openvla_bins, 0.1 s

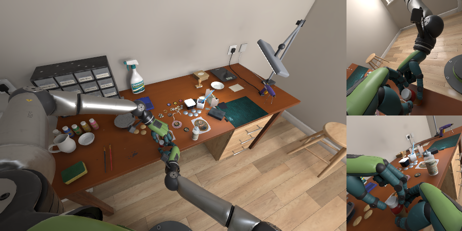R -53 170 753, -63 -15 76, 71 -52 48, 27, tips 16 22 126, 24 64 126, 7 64 126, -10 41 65, -21 40 59. L -63 138 724, 1 72 70, -95 -21 23, 32, tips 15 -23 124, 24 -70 125, 6 -70 125, -10 -41 63, -22 -40 56. Camera 702, 0 -68 -73

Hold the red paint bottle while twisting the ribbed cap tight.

128 128 128 128 128 128 31 128 128 128 128 128 128 128 128 128 128 128 128 128 128 128 127 127 128 133 118 120 85 128 128 128 128 128 128 128 128 128 128 128 128 128 128 128
